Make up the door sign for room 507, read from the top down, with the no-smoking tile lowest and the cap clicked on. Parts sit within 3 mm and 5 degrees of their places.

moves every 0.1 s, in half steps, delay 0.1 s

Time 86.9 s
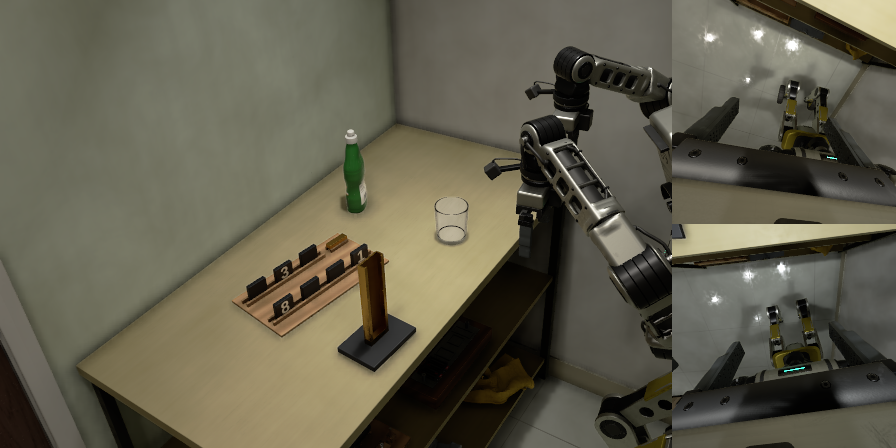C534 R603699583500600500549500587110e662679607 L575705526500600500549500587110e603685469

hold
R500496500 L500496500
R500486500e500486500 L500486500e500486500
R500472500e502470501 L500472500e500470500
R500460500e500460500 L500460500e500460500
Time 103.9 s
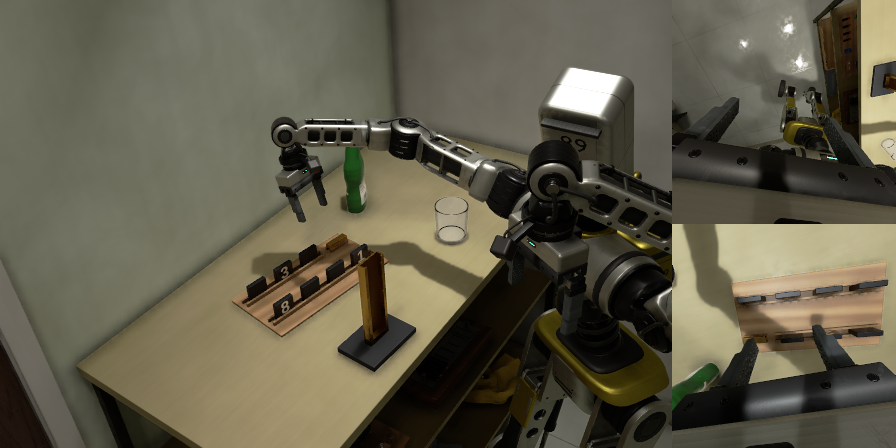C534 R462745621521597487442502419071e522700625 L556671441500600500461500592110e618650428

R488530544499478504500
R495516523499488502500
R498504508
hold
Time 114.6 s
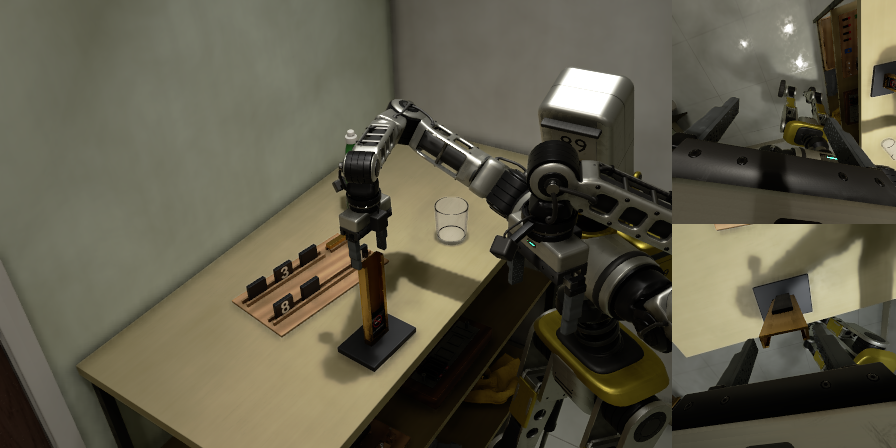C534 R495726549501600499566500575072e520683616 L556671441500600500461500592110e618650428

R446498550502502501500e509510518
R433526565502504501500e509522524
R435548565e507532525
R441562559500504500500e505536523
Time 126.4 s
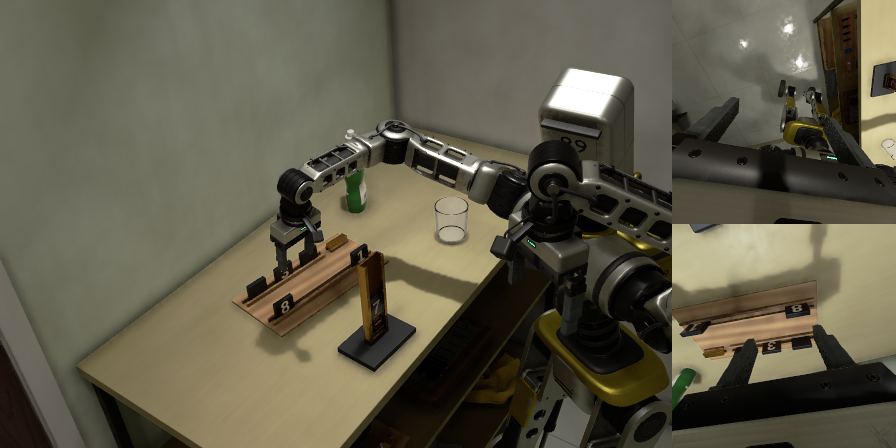C534 R449747576486598516430501428072e513696613 L556671441500600500461500592110e618650428

R415562555509502511500
R417564555509502511500
R419564556509504511500
R429558551507504511500
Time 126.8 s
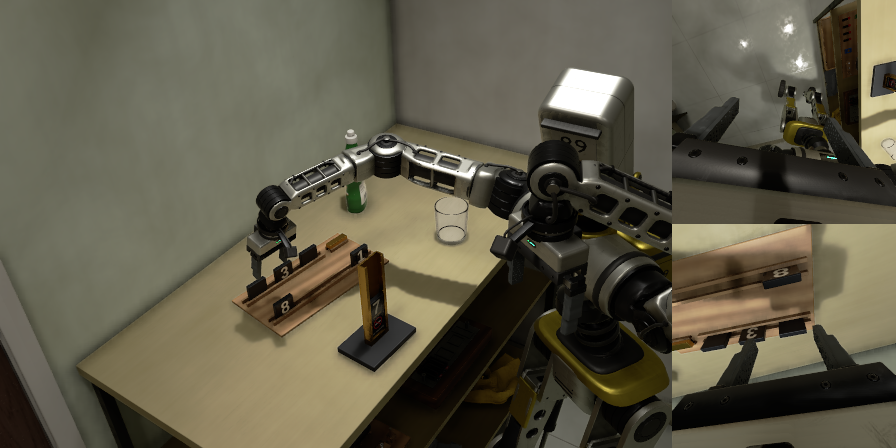C534 R432761588479595523429501430072e508702607 L556671441500600500461500592110e618650428

R443546539505502510500
R463530524504500508500
R482514509
hold
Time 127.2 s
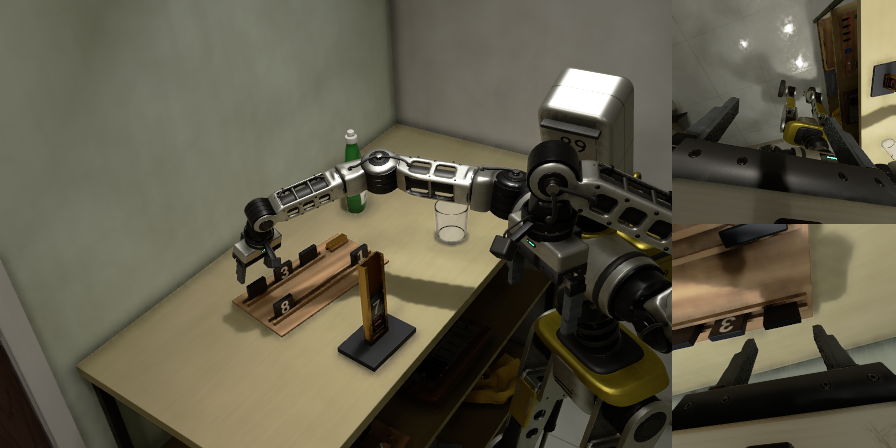C534 R424768594475593526428500431072e506707602 L556671441500600500461500592110e618650428

hold
hold
R500520500e496498494
R500542500500502500500e496512492
R500548500e496520492
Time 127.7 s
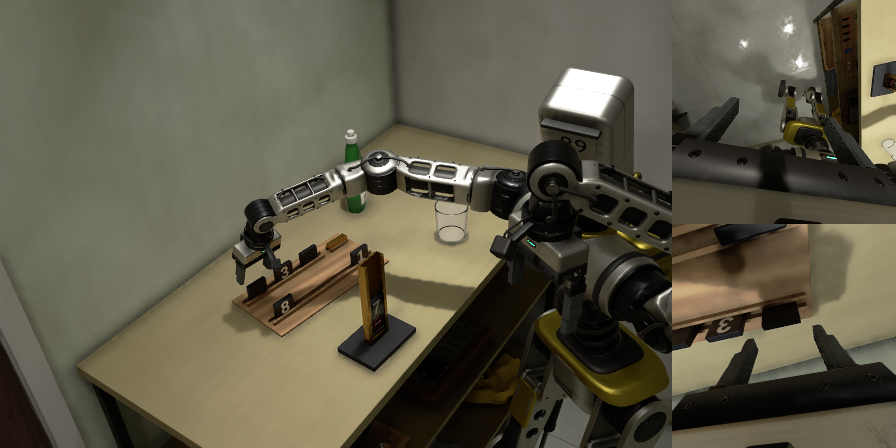C534 R424770594475593526428500431072e505708601 L556671441500600500461500592110e618650428

R500542500
R500524500
hold
hold
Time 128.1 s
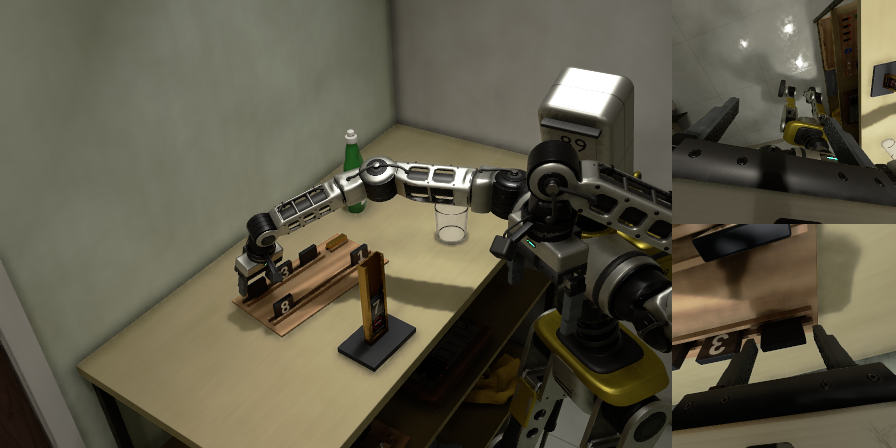C534 R423777594475593526427500431072e505710600 L556671441500600500461500592110e618650428

R502500501500500500460
R500500500500500500460
R500500500500500500460
R501500498500500500490
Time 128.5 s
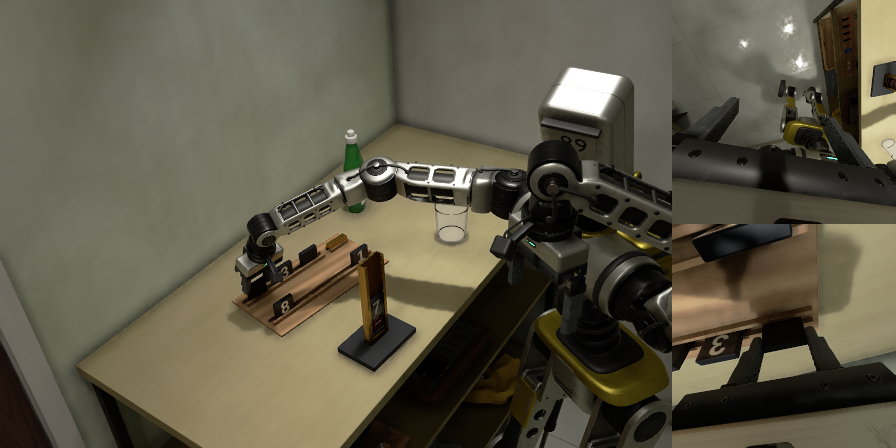C534 R424777594475593526427500431054e505710600 L556671441500600500461500592110e618650428

R500500500500500500490
R500500500500500500490
R500496500
R502472501500502500500
R504450499500506500500
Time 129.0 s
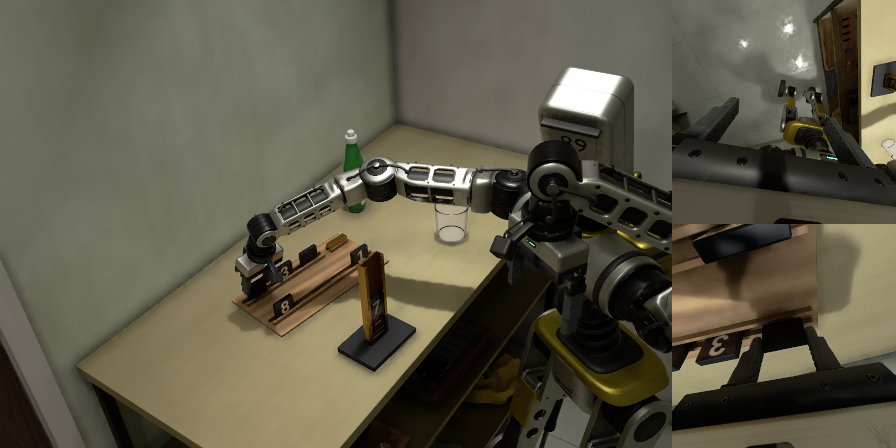C534 R424777594475593526427500431054e505709600 L556671441500600500461500592110e618650428

R512450495500518500500
R520462492500530500500
R525470487500536500500
R528472486498538499500
